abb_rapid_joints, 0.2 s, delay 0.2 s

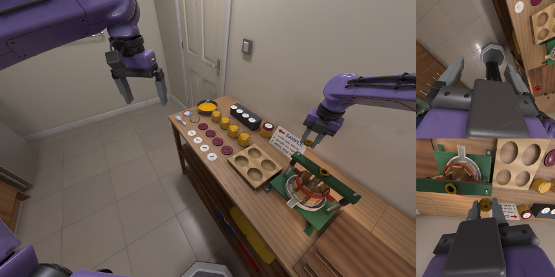R joints 147 13 0 82 9 -76 -125, 563 -329 296, -1 0 -100, 58 82 0, 29. L joints 152 34 48 82 -1 -122 75, 494 227 482, 0 0 -100, 0 -100 0, 94. Torso joints 810. Base. Camera 131 8 709, 70 8 -71, 11 -99 0
T_ROB_R: MoveAbsJ [146.5,13.2,0.2,82.3,9.0,-75.9,-125.3], vmax, fine, tool0;
T_ROB_R: g_MoveTo 28.8;
T_ROB_L: MoveAbsJ [151.7,33.7,48.3,82.0,-1.2,-122.3,75.2], vmax, fine, tool0;
T_ROB_L: g_MoveTo 94.0;
Set_torso [810.3];
Set_base [0.0,0.0,0.0];

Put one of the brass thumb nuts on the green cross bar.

T_ROB_R: MoveAbsJ [145.6,13.5,0.5,82.3,8.3,-74.5,-126.3], vmax, fine, tool0;
T_ROB_R: g_MoveTo 0.0;
T_ROB_L: MoveAbsJ [151.7,33.8,48.3,82.1,-1.2,-122.3,75.2], vmax, fine, tool0;
Set_base [-0.1,0.0,0.0];
